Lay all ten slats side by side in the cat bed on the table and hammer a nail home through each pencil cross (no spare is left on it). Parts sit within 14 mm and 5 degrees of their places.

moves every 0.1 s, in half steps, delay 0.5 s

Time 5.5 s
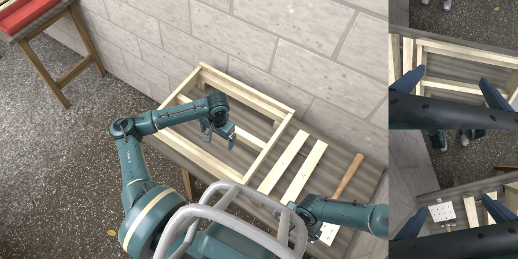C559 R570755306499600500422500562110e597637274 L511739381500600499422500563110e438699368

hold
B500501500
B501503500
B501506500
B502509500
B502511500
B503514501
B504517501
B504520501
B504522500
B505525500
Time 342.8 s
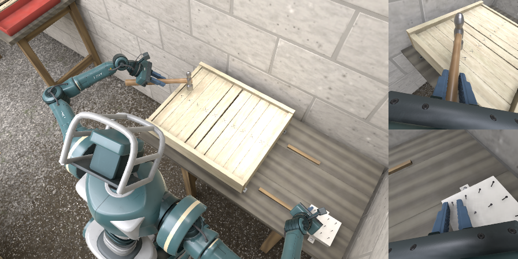C559 R609809334557569544561499421013e545735253 L455767472577564498497500400020e349738434

hold
hold
hold
hold
L504496498
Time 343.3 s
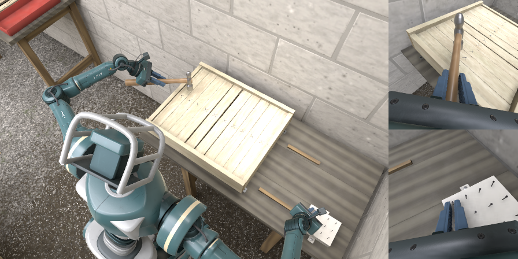C559 R609809334557569544561499421003e545735253 L455767472577564498497500400020e349738434

L523492488
L545486480
L556482473500502500500
R501498498 L552482476
R501488498 L533488485
R498474499 L510494495
R496452502
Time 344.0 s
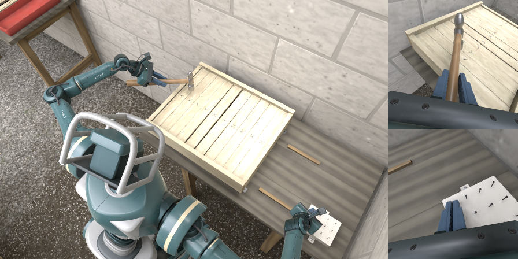C559 R609809334557569544562499421003e545735253 L460766470577564498497500400020e352739435

R492434509
R469432532502492501500
R444438557503484499500
R430446572504482498500
R425452576504482498500
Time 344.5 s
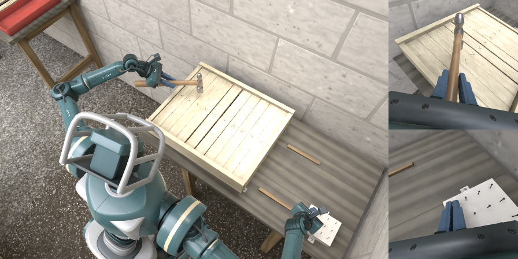C559 R608804334557569544561499421003e544734251 L467764467576565497496500400020e357739438

R425456576504482500500
R425456576504482500500
R425458576504480498500
R423458577504480498500
R423462577504482500500
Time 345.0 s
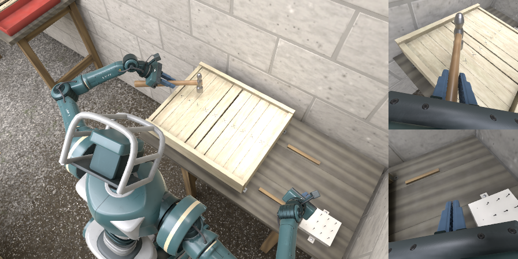C559 R595788349552568552571500429003e544733251 L467764467576565497496500400020e357739438

R422468579504482500500
R421476580504480498500e537496567 Le496500500
R419482579504480498500
R419488579504482498500
R417498583504480500500
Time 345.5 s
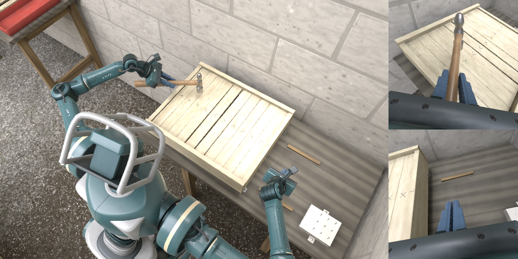C559 R575777369542566562582502442003e551734260 L467764467576565497496500400020e357739438

R420500582504480500500e524500594
R418502581504482500500e519498600
R418502581504482498500
R418504581504482498500
R419502579505480499500
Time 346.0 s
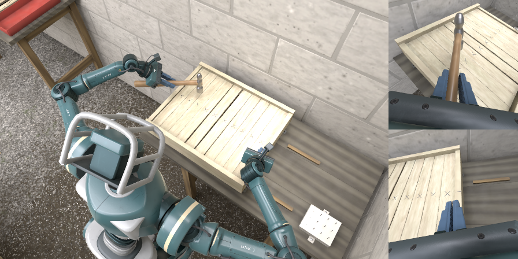C559 R553773391532563571590503457003e560734281 L467764467576565497496500400020e357739438

R419502579504480500500e489502599
R418502581503482499500 Le498496499
R418502581504482498500
R417502578505480499500
R417504578504480500500
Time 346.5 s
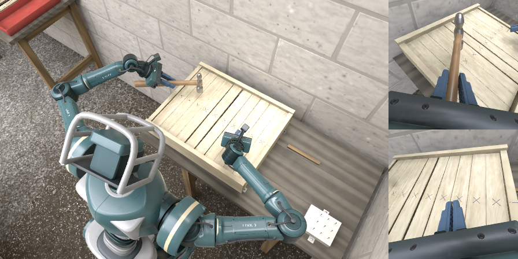C559 R532774413520560578596503473003e563735308 L467764467576565497496500400020e357739438

R419502579504482498500e461506584
R419502579504482498500e456504581
R425504574505482499500e455506571
R437508562504484500500
R457522540503490499500
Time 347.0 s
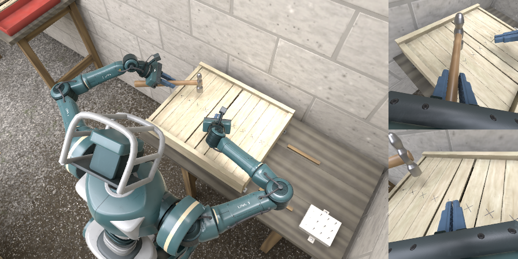C559 R510775435506557582600503491003e556737333 L467764467576565497496500400020e357738438

R480530518
R495524504
R502508501
hold
hold
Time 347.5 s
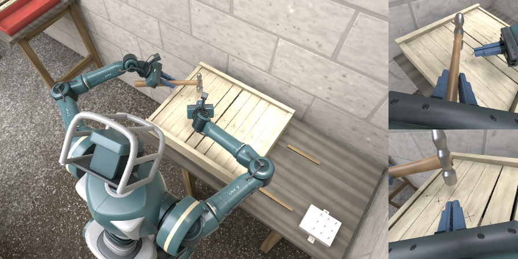C559 R492778453495555584600502505003e545739351 L467764467576565497496500400020e357738438

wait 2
R500506500
R500512500
R500514500
R500512500
R498512499
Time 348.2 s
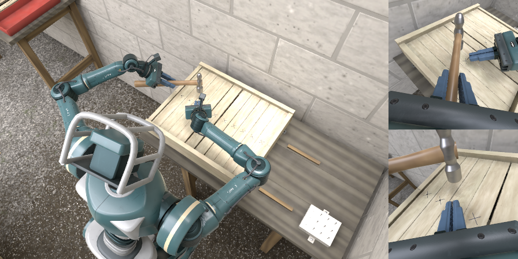C559 R492781453495554584600502505003e544742351 L467764467576565497496500400020e357738438

R498512499
R498514499
R500518500
R503520499
R503520499
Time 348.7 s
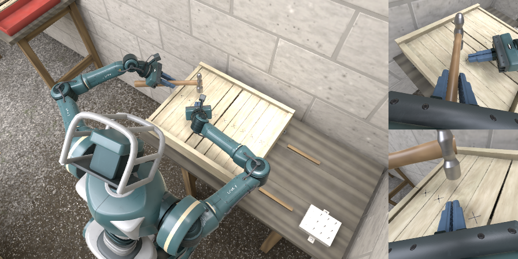C559 R492783454495554584600502505003e544744351 L467764467576565497496500400020e357738438

hold
hold
hold
R500508500497500501497
R500506500496500500500
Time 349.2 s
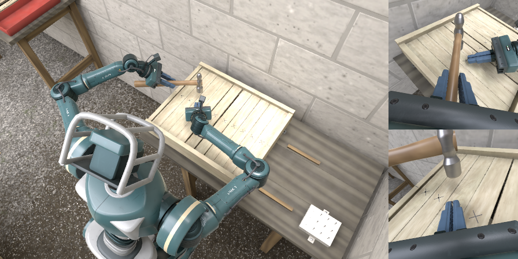C559 R492784454495553585600502505003e544745351 L467764467576565497496500400020e357738438

R499504502487500499500e494466513
R501504503475500499500
R501504503471500498500
R501504503471500498500
R501504503471500498500
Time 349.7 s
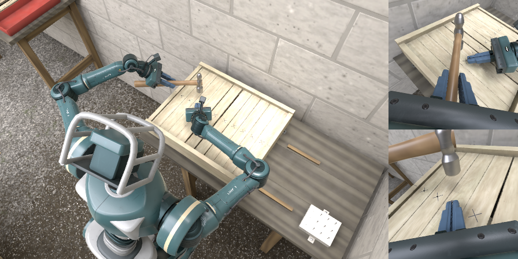C559 R492785453495554584600502505001e544745351 L467764467576565497496500400020e357738438

R501504503473500498500
R500504500482500499500
R500506500
hold
hold
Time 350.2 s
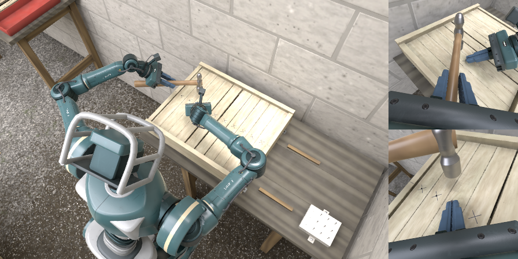C559 R492785454495572569600502505001e539733357 L467764467576565497496500400020e357738438

hold
L502492466521498496500
L503484437537498497500
L505470442528502496500
L502474478509504496500
L484534500
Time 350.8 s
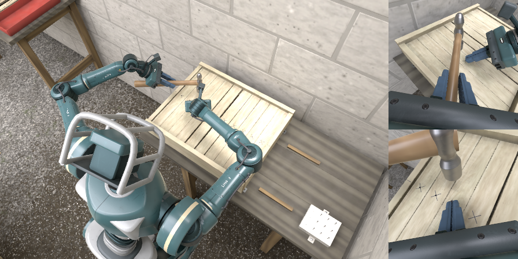C559 R492785454495577563600502505001e537731359 L467764467576565497496500400020e357738438

L465594504
L473568502
L500488500
L527426498501500503500
L533410499
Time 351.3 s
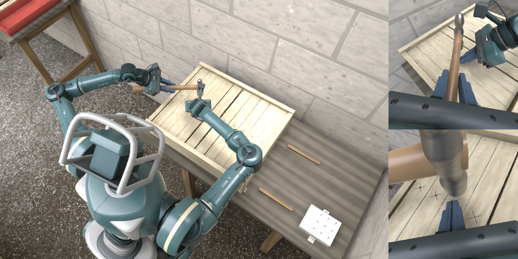C559 R492785454495577563600502505001e537731359 L467760458577564509496518402020e351737435

L504494500
L467592501e464510474
L468578502
L499496506497500498500
L517462534479500504500
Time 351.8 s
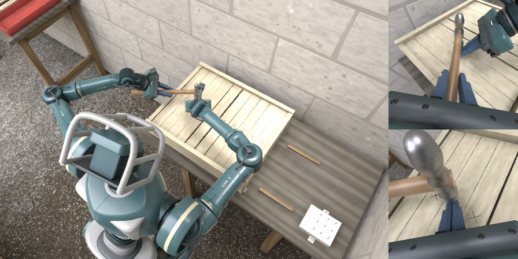C559 R492785454496577563600502505001e537731359 L466762458576565509496518402021e353737436

L524456561466500503500
L517466550472500497500
L507486519
hold
hold
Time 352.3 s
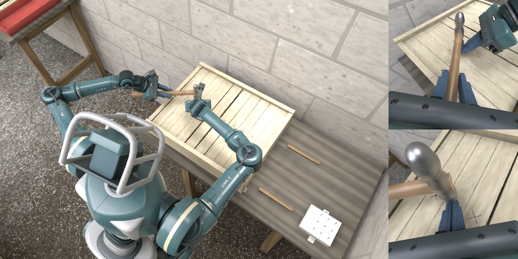C559 R492785454496577563600502505001e537731359 L464769459576565507496515401021e351738435

hold
L500498500500500496500
hold
hold
hold
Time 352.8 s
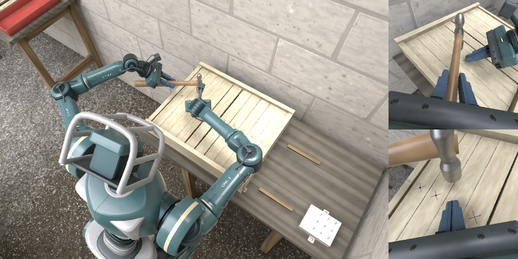C559 R492785454495577563600502505001e537731359 L467764467575566497496500400020e357738438

L501492468521498496500
L505484438538498495500
L510460445529502494500
L510458480
L486530501
L458606503
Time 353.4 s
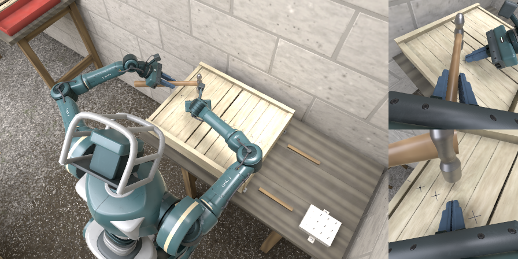C559 R492785454495577563600502505001e537731359 L467764466576565498497501400020e355738438

L467580501
L500492500
L530422497501500503500e530480523
L538402500
L504492500
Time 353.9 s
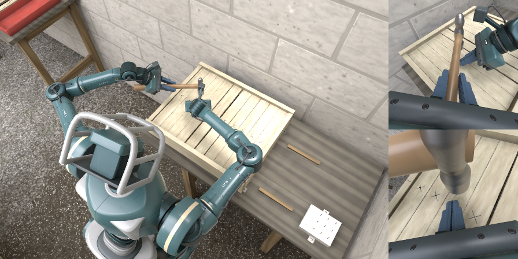C559 R492785454495577563600502505001e537731359 L465765458577563509497518402020e349738434

L464598502
R500508500 L464586502
L496502507497500498500
L517460534479500504500
L521458562466500503500
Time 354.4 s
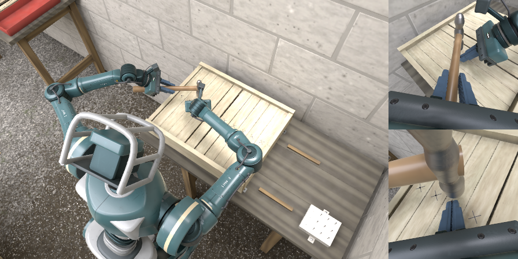C559 R492785454495577563600502505001e537732359 L468758458576564510497519402020e353736436

L517468550473500498500
L507486519
hold
L500498500500500496500
L500498500499500495500
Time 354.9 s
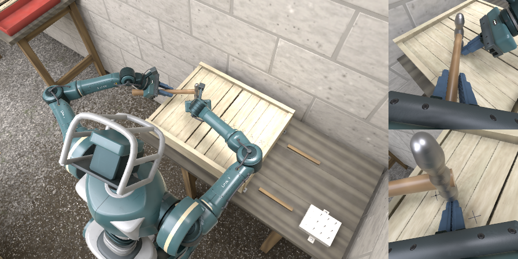C559 R492785454496577563600502505001e537732359 L465767463575566503496508400020e355738437

hold
hold
R500504500
R500500500498500499515
hold
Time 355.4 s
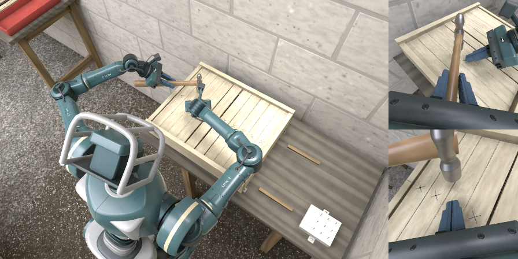C559 R492785454495577563600502505001e537732359 L467764467575566497496500400020e357738438

hold
L500496500
R500498496
R501494482502500501500
R503488469504500500500
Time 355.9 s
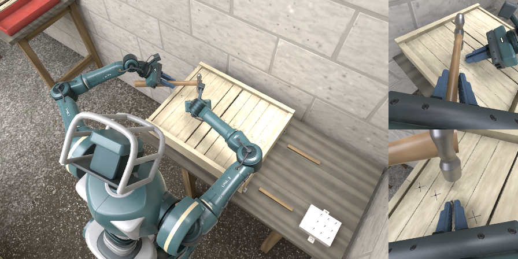C559 R492785455496578563600501505016e537731359 L467764467576565497496500400020e357738438

R504484463516500500500
R504482463528500501500
R503482460535500500500
R502480459538500500500
R502480462535500500500
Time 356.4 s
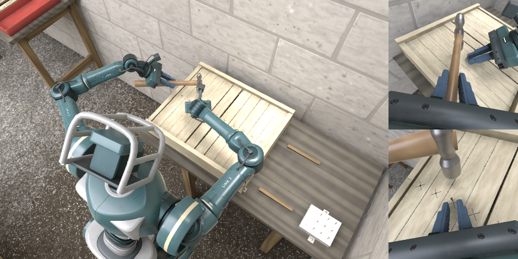C559 R492784451496577564600502505016e540731357 L467764467576565497496500400020e357738438

R503482469528500501500
R501490482516500500500
hold
hold
hold
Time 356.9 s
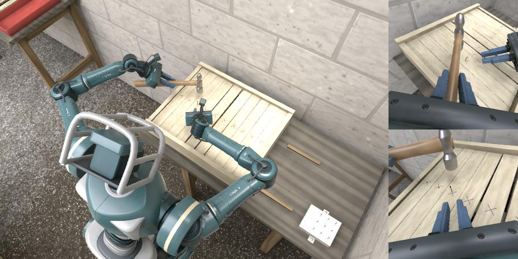C559 R493779441496555583600500505016e550738344 L467764467576565497496500400020e357738438

L502494447521498496500
L507482404537500492500
L521432408529504480500
L525412455509506477500
L489520503502498513500
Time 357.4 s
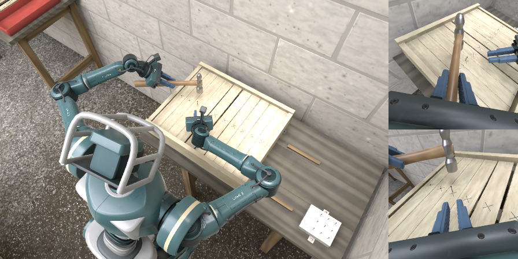C559 R493777439496549587600500505016e551741341 L467764467576565497496500400020e357738438

L446642528501490548500e502504501
L452622525499494528500e491508492
Re500496500 L488518504500502488500
L507470492501504479500e482500487
L518454490501504479500
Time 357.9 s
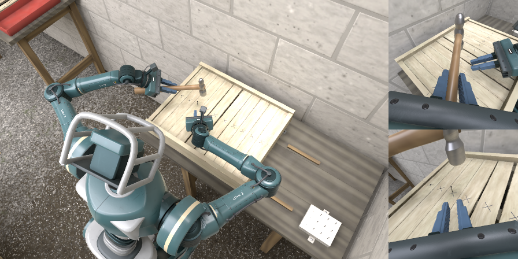C559 R493777438496549587600500505016e551741341 L469757452578562509497519402020e352736436

L536412482498504476500
L544378478500504477500
L501494498502498513500
L450634528500490547500
L451626526498492529500
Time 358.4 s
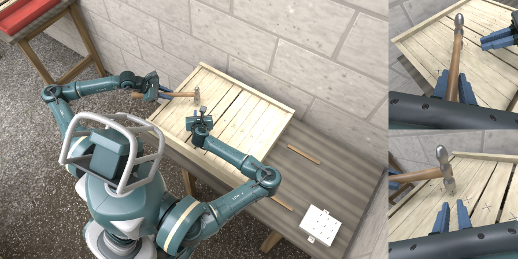C559 R493778439496549587600500505016e551741341 L464768454576564509497518402021e349737434

L489520503500502488500
L508472491502506478500
L513468501497504482500
L512470545479502492500
L515466584465500495500
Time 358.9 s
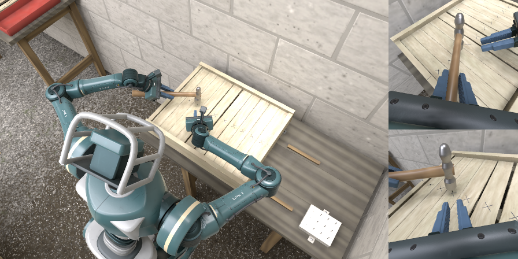C559 R493778439496549587600500505016e551741342 L463772456569572511497518402021e351737435

L511476567472498497500e539498524
Le514494508
L500492500
hold
L500494493500500496500
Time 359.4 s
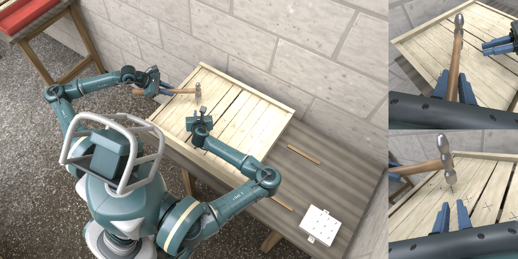C559 R493777439496549587600500505016e551741341 L466765464576565500496505400020e354738437

L501494456
L506480424500500493500
L530412439499502478500
L542376474499502474500
L489532498501500522500
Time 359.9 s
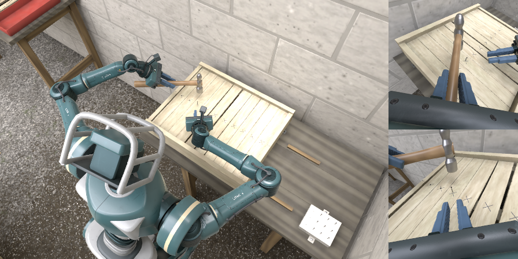C559 R493777439496549587600500505016e551741342 L467764466576565498497500400020e356737438

L428706503501500571500e505510503
L438660502499500551500e497508498
L491500499499500497500
L515440498501500472500
L514458499499500471500
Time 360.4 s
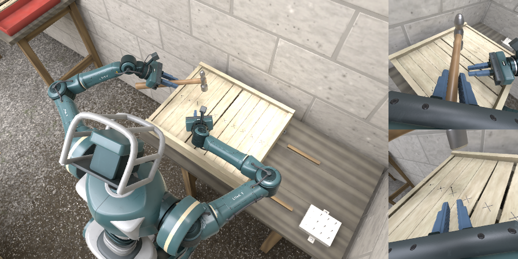C559 R493777438496549587600500505016e551741342 L470754455578563498497501400021e356735438

R500500500 L512468500500502477500
L517448499501500479500
L538394500499500471500
L546376498499500471500
L490536501502500520500
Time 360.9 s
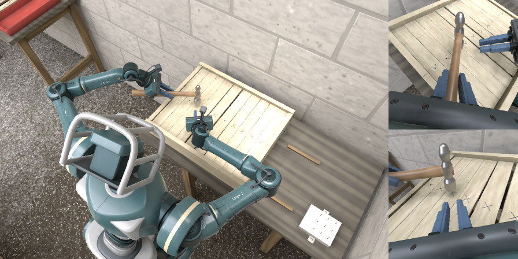C559 R493777439496549587600500505016e551741341 L465767456572569498497500400020e353736436

L428708503501498571500e510512503
L438662502499500551500
L492500498499502497500
L515442495499500474500
L514458499499500471500
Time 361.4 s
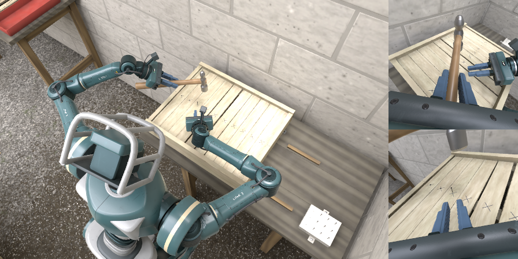C559 R493777438496549587600500505016e551741341 L470754455579562498497501400020e356735438

L512470500500500477500
L518448501501500479500
L539394498499500471500
L546374498500500469500
L491536499502500520500
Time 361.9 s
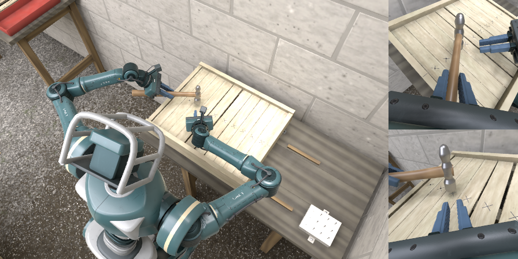C559 R493777438496549587600500505016e551741341 L465768456573569497497500400020e353737436

L428708503501500571500e507510504
L438660502499500551500e503508499
L491496499499500497500
L516438496499500474500
L513460498500500469500
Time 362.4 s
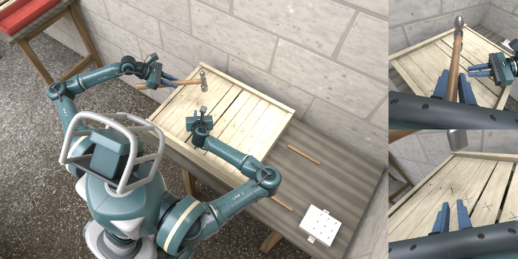C559 R493777438496549587600500505016e551741341 L470754455579561498497501400020e355735438

L510470499500502477500
L517448499501500479500
L540392499500500469500
L548378499499500471500
L490536501501500522500
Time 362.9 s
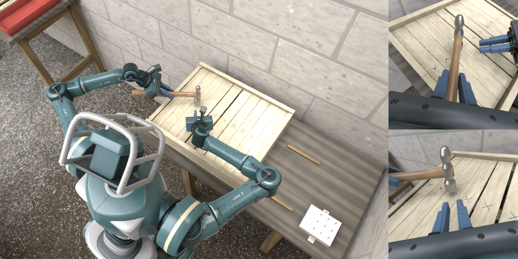C559 R493777439496549587600500505016e551741341 L465768456574568498497500400020e352737436

L426708502501500571500e510510503
L435664503500500547500
L489504498499500490500
L518436497500500469500
L522442499501500472500
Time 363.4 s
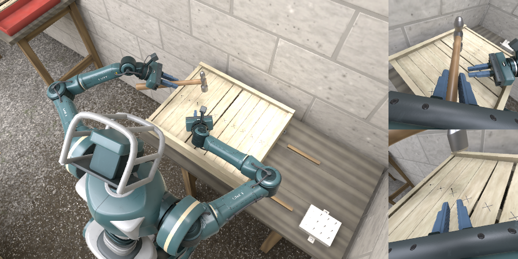C559 R493777438496549587600500505016e551741341 L470755456580561498497501400020e355736438

L510462499500500481500
L500464500500500484500
L494480499
L498490499
hold
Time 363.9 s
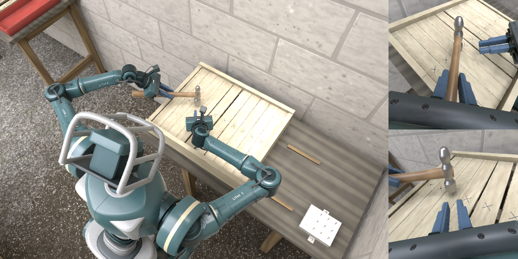C559 R493777439496549587600500505016e551741341 L465767456575566498497500400020e352737436

hold
L500496500
hold
hold
L500494500
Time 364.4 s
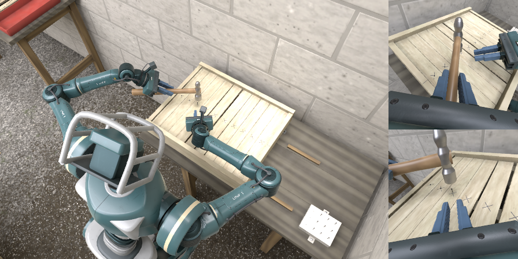C559 R493777439496549587600500505016e551741341 L465763456579561498497500400020e350736435

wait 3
L536422498499500478500
L556382497499500471500
L503530499502500520500
L431710502500500573500e510508506
L438662502499500551500e503510499
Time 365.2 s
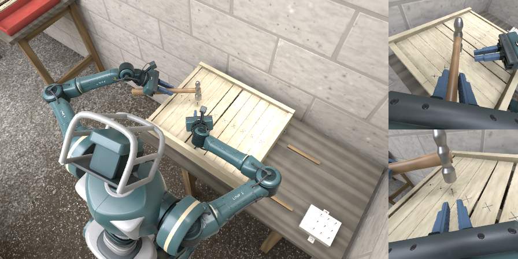C559 R493777439496549587600500505016e551741341 L465763456579561498497500400020e350736435

L491496499499500497500e491496495
L514438497499500474500e489496491
L513456498502500471500
L510472499500500477500
L517448499499500478500
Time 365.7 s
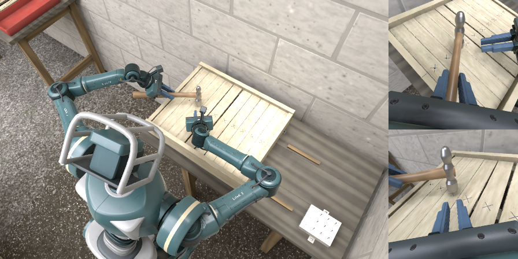C559 R493778439496549587600500505016e551741341 L463776456565576498497500400020e354737437

L538392500499500471500
L548376499500500469500
L493536500502500520500
L428708503501500571500e511510505
L438662502498500553500
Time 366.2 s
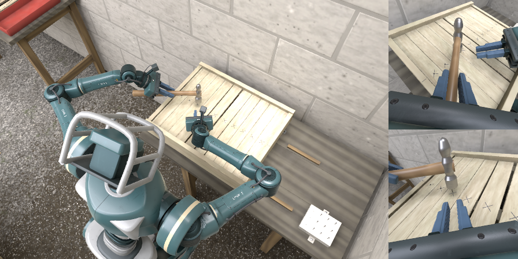C559 R493777439496549587600500505016e551741341 L466763456579561497497500400020e351736435

L492496498499500497500
L515442495501500472500
L513460498500502469500
L509470501500502477500
L518446501499500478500
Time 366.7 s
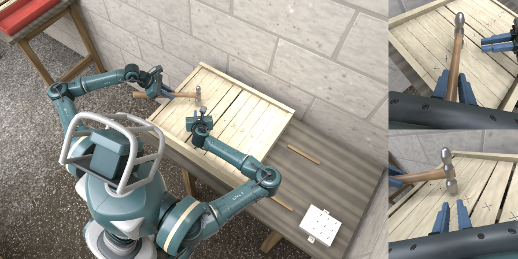C559 R493777439496549587600500505016e551741341 L463776456566575498497500400020e354737437

L539392498499498471500
L548374499499500471500
L491534499501500522500
L429708501501500571500e505510503
L438662502499500551500
